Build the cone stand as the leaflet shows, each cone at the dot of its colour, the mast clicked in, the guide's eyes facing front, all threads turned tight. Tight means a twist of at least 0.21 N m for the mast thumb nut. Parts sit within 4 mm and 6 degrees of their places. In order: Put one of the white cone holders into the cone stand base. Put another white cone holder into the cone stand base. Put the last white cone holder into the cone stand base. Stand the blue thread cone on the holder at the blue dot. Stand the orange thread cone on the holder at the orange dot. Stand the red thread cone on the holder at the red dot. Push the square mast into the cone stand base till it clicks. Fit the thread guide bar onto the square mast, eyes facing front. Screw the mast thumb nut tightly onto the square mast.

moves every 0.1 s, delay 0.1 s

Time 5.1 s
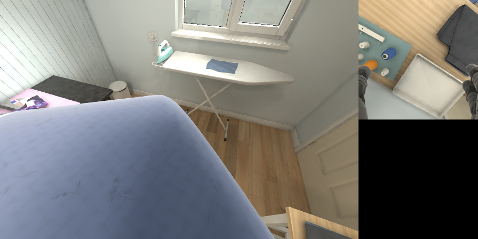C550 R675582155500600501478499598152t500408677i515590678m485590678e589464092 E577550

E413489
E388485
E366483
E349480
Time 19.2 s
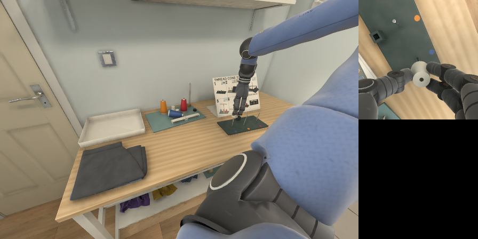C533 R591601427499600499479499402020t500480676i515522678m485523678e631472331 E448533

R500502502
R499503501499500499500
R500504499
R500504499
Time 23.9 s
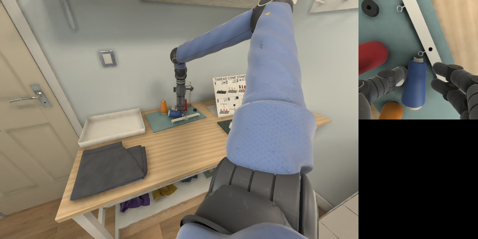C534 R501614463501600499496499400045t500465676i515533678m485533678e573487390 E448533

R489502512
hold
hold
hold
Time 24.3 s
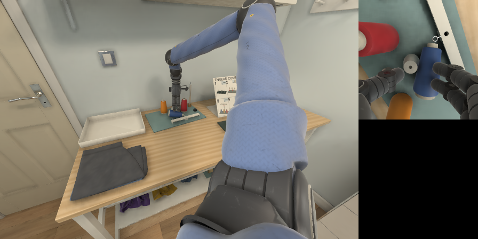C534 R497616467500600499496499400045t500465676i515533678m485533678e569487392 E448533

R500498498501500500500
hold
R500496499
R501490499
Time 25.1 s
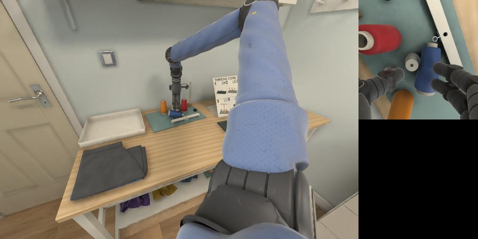C534 R498612469500600500496500400045t500465676i515533678m485533678e569486391 E448533

R502508507
R502505503
hold
hold
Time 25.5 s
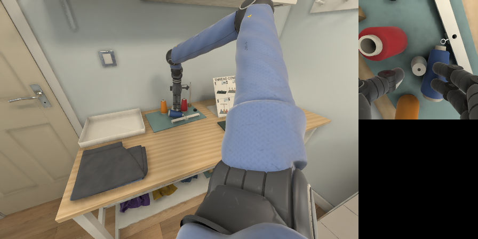C534 R499616472500600500496500400045t500465676i515533678m485533678e568488392 E448533

R500497498
hold
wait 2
R500497498
hold
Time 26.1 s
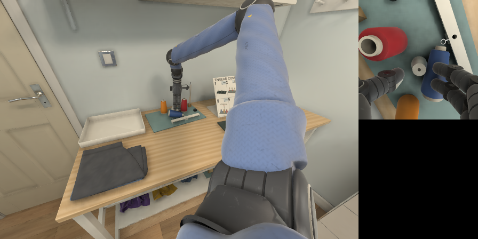C534 R498615472500600500496500400045t500465676i515533678m485533678e568488392 E448533

hold
hold
R500504499t500505500i500496500m500495500
R500510499
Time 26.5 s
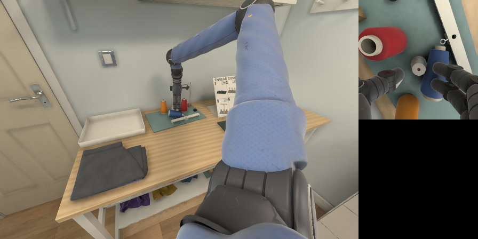C534 R498616472500600500496500400044t500466676i515533678m485532678e568488393 E448533

R500516499
R500520498t500504500i500496500m500498501
R500521498t500504501i500496501m500502504
R501517498t500504500i500498501m500502503
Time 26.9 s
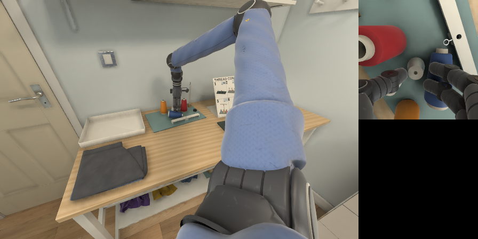C534 R498623472500600500496500400030t500472677i515526677m485523677e567492395 E448533

R501507498t500505500i500497501m500498501
Rt500506500i500495500m500498501
Ri500495500
Rt500499500i500495500m500504502
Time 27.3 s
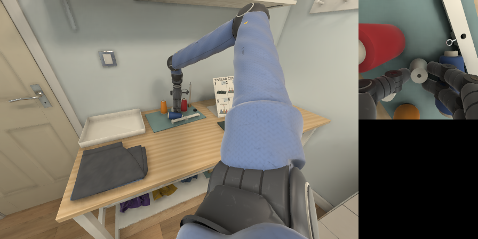C534 R498624472499600499496499400020t500477677i515522678m485516677e567492395 E448533

Rt500503499i500498500m500502501
R500501498t500508497i500495498m500499500
R500492496t500513495i500493497m500496498
R500481493t500513495i500492497m500495498
R503470488t500512496i500490497m500493498
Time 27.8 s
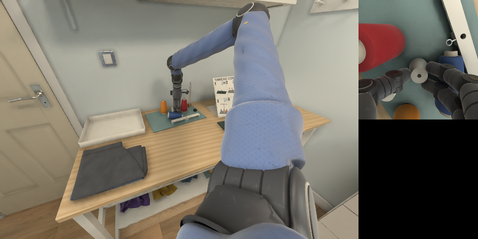C534 R498622471500600499496499400018t500478676i515522678m485516677e568490394 E448533

R509466482
R523471480
R537478480500501500500
R547485484e536496482
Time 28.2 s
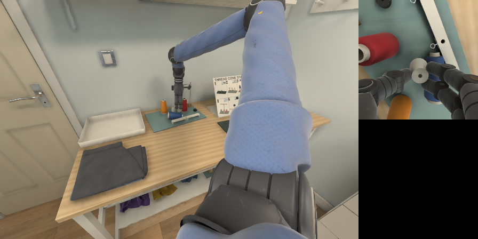C534 R505610464500600501496501400018t500479676i515522678m485516677e582485386 E448533

R551489487499502499500e533496481
R553491489499502499500e533499482
R554492490499502499500e534501482
R555493491499502499500e532501481
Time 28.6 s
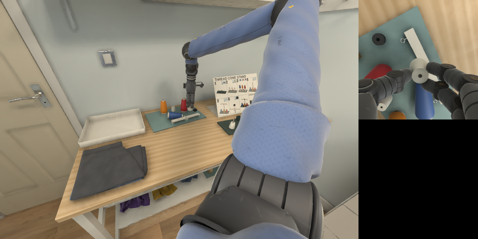C534 R527606459499600501493501400018t500479676i515522678m485516677e598484376 E448533

R558493490499502499500e530499479
R560493490500503499500e529497476
R563492490500503499500
R565492489500503499500
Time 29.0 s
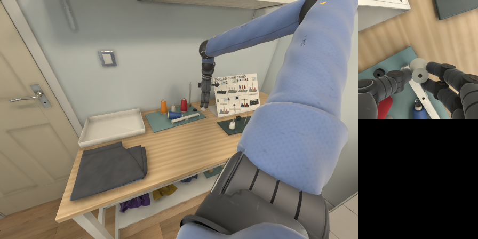C534 R552604456499600501490501401018t500479676i515522678m485516677e612482364 E448533

R565492488499503499500
R565491488499503499500
R565491488500503499500t500509497
R566491488500503499500t500507498i500491497m500494498
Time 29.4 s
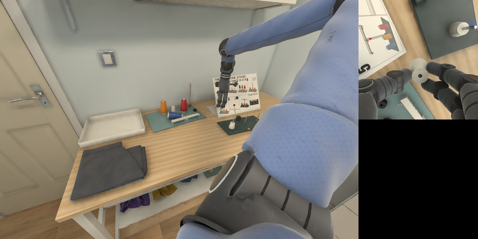C534 R579601452499600500486500401018t500479676i515522678m485516677e622479351 E448533

R565491487500503499500i500492497m500495498
R564491487500503499500
R564492487
R563493487499502500500i500493498
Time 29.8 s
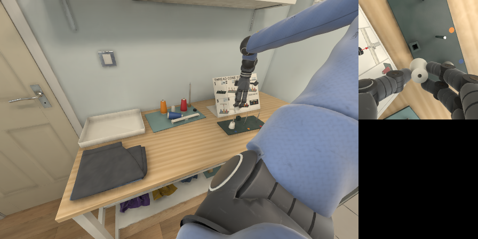C533 R607598447499600500481500402018t500478677i515522678m485516677e628475340 E448533

R562497487t500509497i500492498
R556502488500501499500t500508497
R544506490t500509497i500491497m500495498
R528507493t500510497m500494498
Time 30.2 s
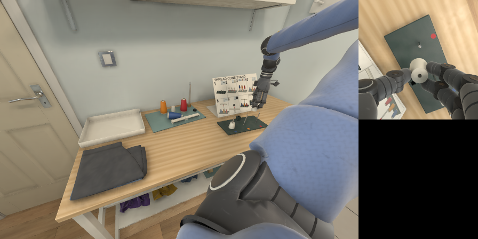C533 R633598442499600500479499402018t500478677i515522678m485516677e631475334 E448533

R512504496t500511496i500490496m500493497
Rt500507498i500493498m500496499
R499498499
hold
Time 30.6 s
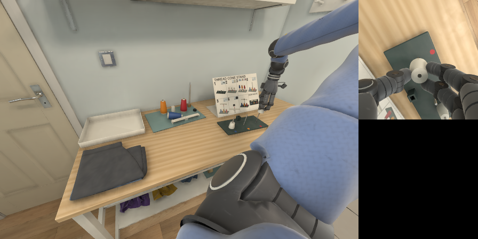C533 R638600441499600500479500402018t500478677i515522678m485516677e632475333 E448533

Rm500496498
hold
R499499500
R498499500
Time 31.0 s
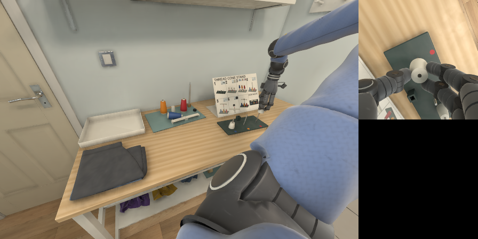C533 R638600441499600500479500402018t500478677i515522678m485516677e632475333 E448533

hold
hold
hold
R498497500
R497495500500500499500
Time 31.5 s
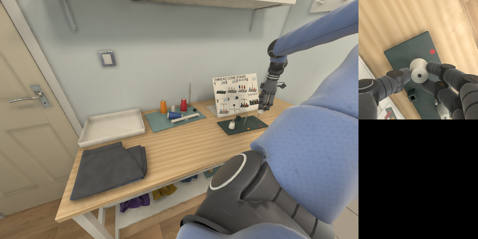C533 R638600441499600500479500402018t500478677i515522678m485516677e632475334 E448533

hold
R499497499
hold
hold
hold
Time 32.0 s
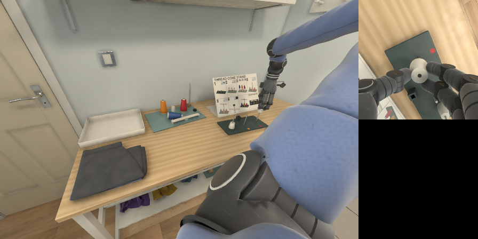C533 R637599441500600500479500402018t500478677i515522678m485516677e631475334 E448533

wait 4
R500500499
R499501499
R499503499
R499505499
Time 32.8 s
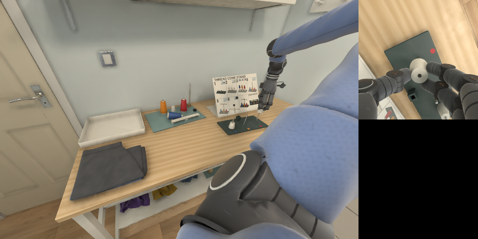C533 R637600441500600500479500402018t500478677i515522678m485516677e631475334 E448533

R500513499
R500522499
R499534499
R499541499
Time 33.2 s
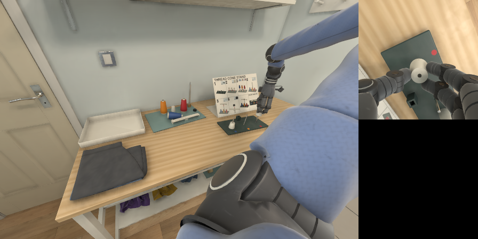C533 R637610441500600499479500402018t500478677i515522678m485516677e634480337 E448533

R499535499500500500500
R499523499t500509497i500492497m500495498
R500510498t500510497i500491497m500494498
Rt500507498i500493498m500496499
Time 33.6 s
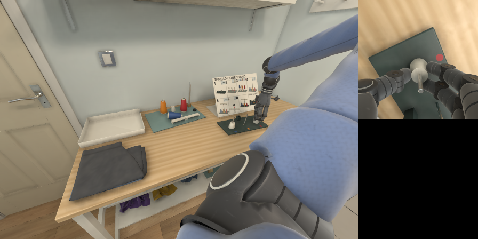C534 R637622441500600499479499402018t500478677i515522678m485516676e636486339 E448533

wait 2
R499498499t500506498i500495498m500497499
Rt500502499i500498499m500499499
R500497499t500499500i500501500m500501500
Rt500498500i500502500m500502500
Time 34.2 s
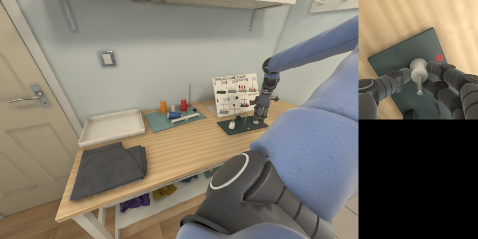C534 R637622441500600499479499402020t500477677i515523678m485516677e636486339 E448533

R499497499t500497500i500503500m500504500
R499495499t500496500i500504500m500505500
R497487500t500489500i500511500m500514501
R494478501i500508500m500513501
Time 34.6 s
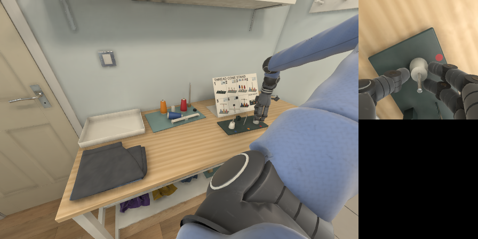C534 R637620441500600499479499402031t500471677i515528678m485522677e636484339 E448533

R482469506i500506500m500511501e492494506
R469465511
R456469515t500500499
R449477517499499500500
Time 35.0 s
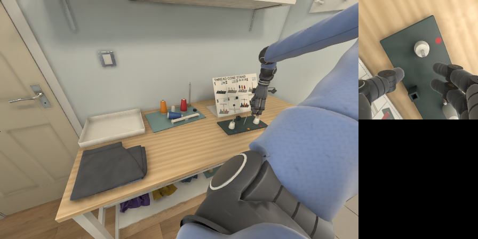C533 R625606446500600500479500402046t500465677i515533678m485533678e631479340 E448533

R442485516499498500500
R439490513500498501500
R437492511501498501500
R437493510500498500500
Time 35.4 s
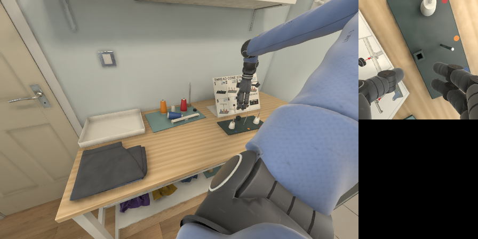C534 R599602452500600500482500402046t500465676i515533678m485533678e624479348 E448533

R438494511500498500500
R437493512500498501500
R438493512500497501500
R438493513501497501500
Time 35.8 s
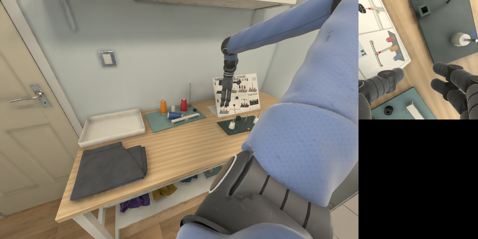C534 R572600457501600499486499401046t500465676i515533678m485533678e615480360 E448533

R441494516501498501500
R443494518500497501500e472514534
R447495519500497501500e471514533
R452496519
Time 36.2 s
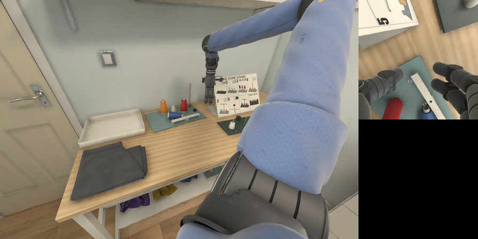C534 R547598465501600499490499401046t500465676i515533678m485533678e602483373 E448533

R454495518501498501500
R454494518
R454495519501498501500
R453497520501498501500
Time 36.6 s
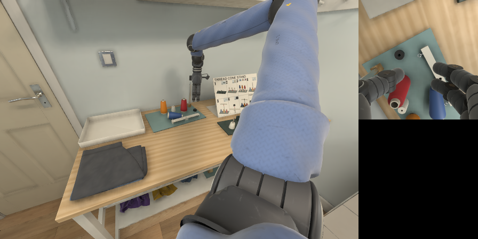C534 R527597473501600499492499400046t500465676i515533678m485533678e585482382 E448533

R453499521501498501500
R453505519501498501500e458512523
R454514517e461517523
R457524513501499501500e463519521
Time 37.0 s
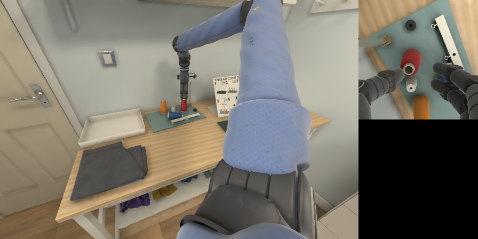C534 R506600482501600499495499400046t500465676i515533678m485533678e566485391 E448533

R459532509e466521520
R465532506502499501500e473522518
R475524503
R486513501
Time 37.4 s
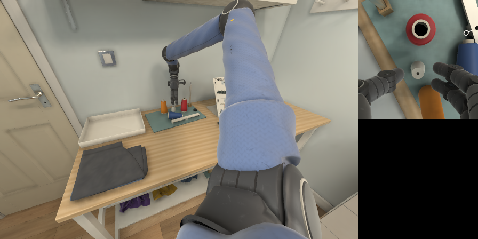C534 R492614485501600499496500400046t500465676i515533678m485533678e553491397 E448533

R495504499
hold
hold
hold
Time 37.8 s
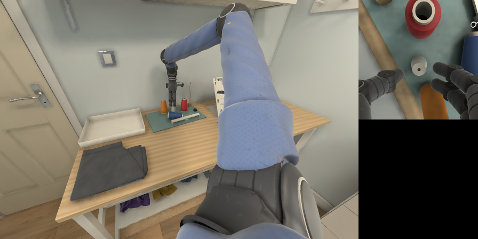C534 R490615485500600500496500400046t500465676i515533678m485533678e553492398 E448533

hold
hold
R501497499
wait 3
R500504498t500504500i500495500m500495500
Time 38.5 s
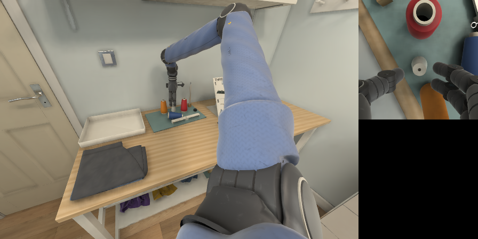C534 R490615486500600500496500400046t500465676i515533678m485533678e553492398 E448533

R500510498
R501516498t500504500i500495500
R500518499t500504500i500495500m500495500
R500515499500500500500t500504500i500495500m500496500
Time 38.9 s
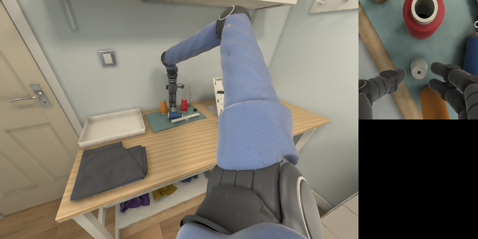C534 R490621485500600500496500400037t500469676i515529678m485528678e553495399 E448533

R500509498t500504500i500495500m500496500
R500504498t500504500i500495500m500496500
Rt500504500i500495500m500496500
Rt500504500i500495500m500496500
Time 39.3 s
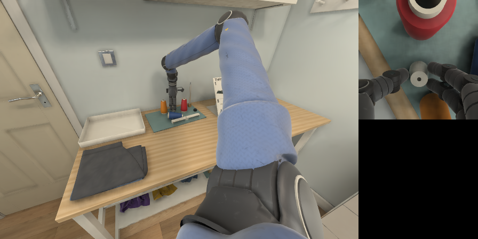C534 R490625485500600500496500400026t500474676i515523678m485524678e553497400 E448533

Rt500504500i500495500m500496500
Rt500499500i500499499m500495500
R501496498t500502499i500497499m500499499
R502488497t500507498i500494498m500496499
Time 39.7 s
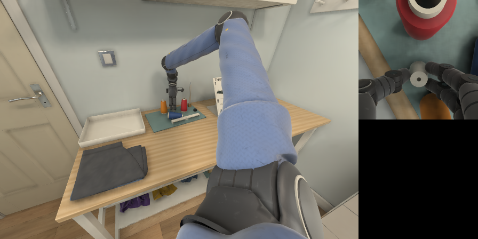C534 R490625485500600500496500400023t500475677i515520678m485520678e553497400 E448533

R504477494t500512496i500492497m500495497
R510467483t500509497i500494498m500495498
R518462473500501500500i500493498m500494498
R525465468t500509497e541494487
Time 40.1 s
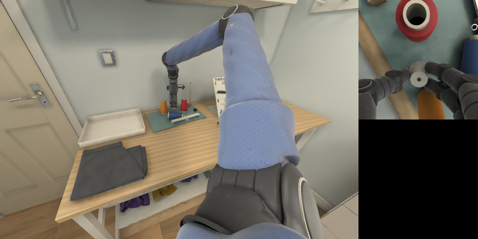C534 R493615481500600501496501400021t500477676i515520678m485521678e562490395 E448533

R529472468499502500500t500510497i500491497m500493498e543500488
R533479472499503500500t500511497m500492498e540501488
R536484477499504499500i500490497e536502488
R540489479499504499500t500511496
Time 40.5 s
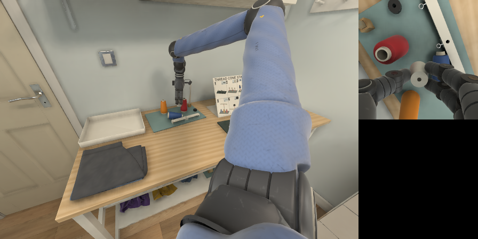C534 R506604469499600501492501400020t500477676i515520678m485520678e583489388 E448533

R542492482499503499500e530498484
R545494484499504499500e520482478
R546494484499504499500e512471474
R549493484499504499500e514472472
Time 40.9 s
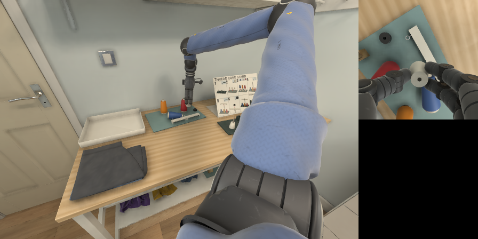C534 R524602462499600501486500401020t500478676i515520678m485521678e595483377 E448533

R551494484499505500500e522486475
R554495484500506500500
R556496482500506500500
R557495481499505499500
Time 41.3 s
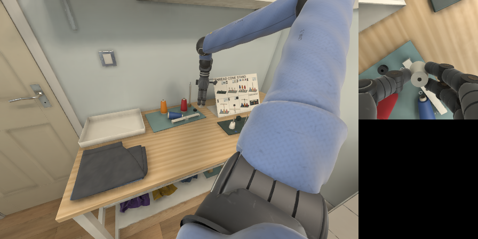C534 R547600456499600500479500402020t500478676i515520678m485521678e609479364 E448533

R559494480499505499500
R561493480500506499500
R564493479500506499500
R562494479499506499500
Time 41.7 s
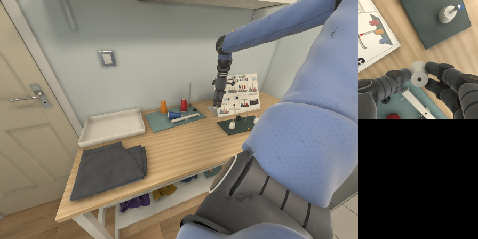C534 R573598448498600500471500404020t500478676i515520678m485521678e622476349 E448533

R561494479499505499500
R561496478500504499500
R560499478500504499500
R553503480
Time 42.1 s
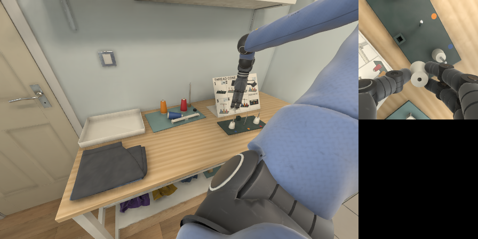C533 R599597439499600500464500407020t500478676i515520678m485521678e630474334 E448533

R539507485
R523508490500501500500
R510504495
R502500498500500499500
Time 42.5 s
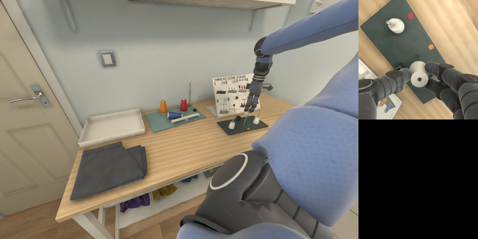C533 R614600434498600500462499408020t500478676i515520678m485521678e634474329 E448533

hold
hold
hold
hold
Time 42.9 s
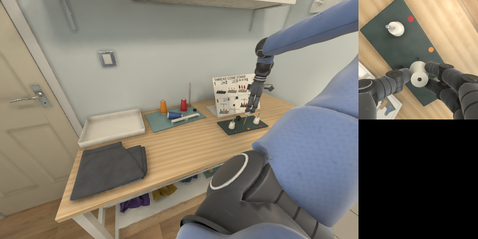C533 R615600434499600500462500407020t500478676i515520678m485521678e633474329 E448533

R499499500
Rm500491497
hold
hold
R499500499499500499500
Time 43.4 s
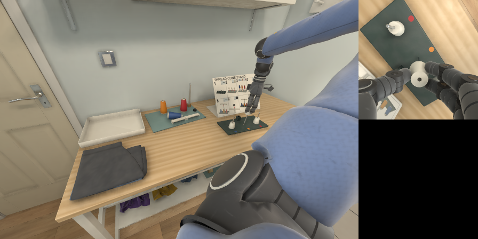C533 R614600434499600500462499407020t500478676i515520678m485521678e633474330 E448533

R499502499498500498500
R499503499
R499505499
R500513499
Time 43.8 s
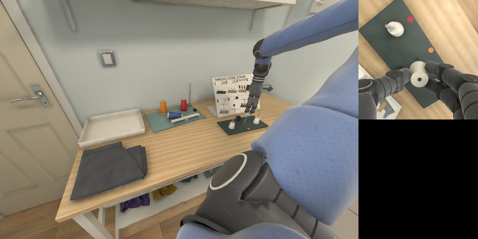C534 R614602434501600498462498407020t500478676i515520678m485521678e632474332 E448533

R500523499
R499535499
R499541499
R499534499
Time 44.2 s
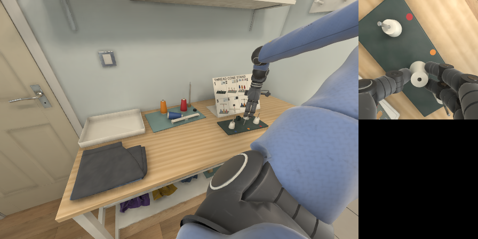C533 R614614434501600498462498407020t500477676i515519678m485520678e635481337 E448533

R499523499
R499510498
hold
R500498499
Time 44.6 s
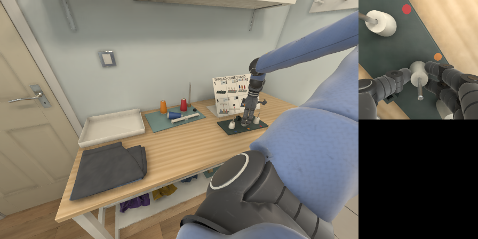C534 R614623434501600498462498407020t500477676i515519678m485520678e636484338 E448533

hold
Rt500508497i500493498m500494498
Rt500503499i500498499m500498499
R500497499t500499500i500501500m500501500
Rt500498500i500502500m500502500
R499497499t500497500i500503500m500503500
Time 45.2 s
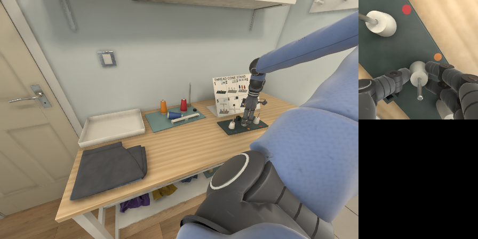C533 R614623434501600498462498407024t500475676i515521679m485522678e636484338 E448533

R499497499t500496500i500504500m500504500
R499495499t500488500i500514500m500512500
R498488499t500486500i500517500m500516500
R494481498
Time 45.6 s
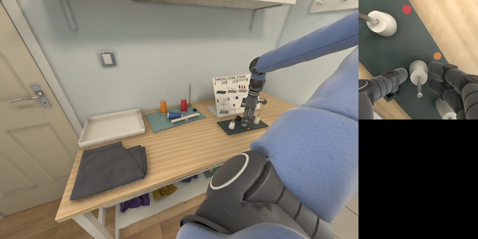C534 R614621434501600498462499407045t500465677i515532679m485532678e635483338 E448533

R483477493
R471478487
R460481483500501500500
R453485482
